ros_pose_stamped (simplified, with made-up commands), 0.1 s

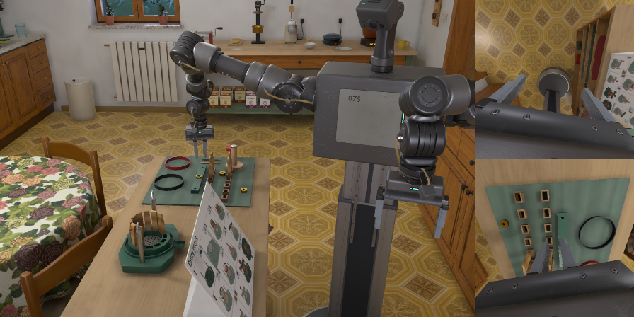R -96 -672 169, 1 0 -100, 42 -91 0, 22. L 538 107 380, 0 0 -100, 0 -100 0, 110. Base. Camera 1434 46 932, -85 -31 -42, -33 94 -2
right_pose: {position: {x: -0.0955, y: -0.6719, z: 0.1692}, orientation: {x: -0.976, y: -0.216, z: -0.003, w: 0.000}}
right_gripper: {position: 0.0220}
left_pose: {position: {x: 0.5383, y: 0.1072, z: 0.3795}, orientation: {x: -1.000, y: -0.002, z: 0.001, w: 0.001}}
left_gripper: {position: 0.1100}
base: {forward: 0.0000, left: 0.0000, turn_left: 0.000}

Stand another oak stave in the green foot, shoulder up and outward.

right_pose: {position: {x: -0.1475, y: -0.6759, z: 0.1649}, orientation: {x: -0.985, y: -0.174, z: 0.003, w: -0.001}}
left_pose: {position: {x: 0.5384, y: 0.1073, z: 0.3795}, orientation: {x: -1.000, y: -0.002, z: 0.001, w: 0.001}}
base: {forward: 0.0001, left: 0.0000, turn_left: 0.000}
